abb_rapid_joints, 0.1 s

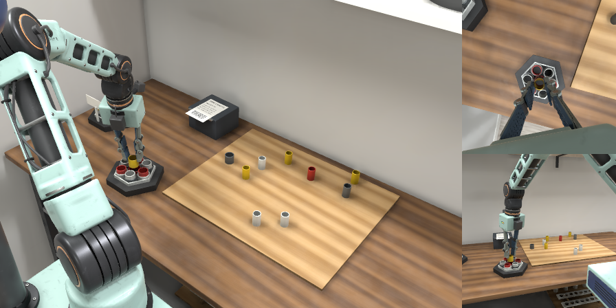R joints -81 39 -46 103 37 44 -13, 401 380 91, 13 8 -99, 51 -86 0, 26. Torso joints 297. Base. Camera -261 -518 907, 61 51 -60, 65 -76 1
MoveAbsJ [-81.2,39.1,-46.0,103.1,37.1,44.1,-12.5], vmax, fine, tool0;
g_MoveTo 25.9;
Set_torso [297.2];
Set_base [0.0,0.0,0.0];

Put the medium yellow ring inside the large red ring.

MoveAbsJ [-80.7,39.6,-45.4,103.2,37.5,43.5,-12.9], vmax, fine, tool0;
g_MoveTo 21.2;
Set_base [0.0,-0.1,0.0];
